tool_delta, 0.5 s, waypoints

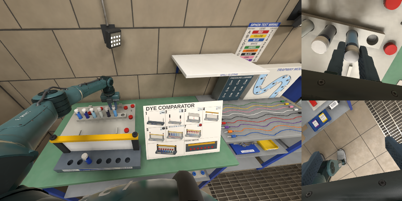R 400 574 -15, 8 94 32, 96 1 -28, 110. L -258 534 553, -1 100 -1, 100 1 10, 24. Base. Head 15 40. Camera 1438, 0 64 76, 100 0 0

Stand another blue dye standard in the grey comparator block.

R500500500 L472504313500500500476 B500500500
